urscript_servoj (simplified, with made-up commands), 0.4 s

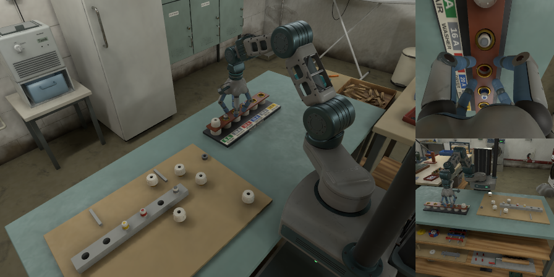R joints 38 -27 36 87 0 57 34, 625 -187 72, 0 0 -100, 71 -70 0, 55, tips 0 -37 157, 38 0 157, 0 37 157, -38 0 158. Torso joints 578. Base. Camera -38 634 771, 56 -53 -64, -72 -69 -4
servoj([0.6665, -0.4760, 0.6335, 1.5163, 0.0036, 0.9943, 0.5880])
rq_move(167)
set_thumb([0.000, -0.037, 0.157])
set_index([0.038, 0.000, 0.157])
set_middle([0.000, 0.037, 0.157])
set_ring([-0.038, 0.000, 0.158])
set_torso([0.578])
set_base([0.000, 0.000, 0.0000])

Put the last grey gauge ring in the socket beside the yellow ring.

servoj([0.6526, -0.4846, 0.5694, 1.5342, 0.0044, 1.0404, 0.6097])
rq_move(165)
set_thumb([0.000, -0.038, 0.157])
set_index([0.038, 0.000, 0.158])
set_ring([-0.039, 0.000, 0.158])
set_base([0.000, 0.000, -0.0003])
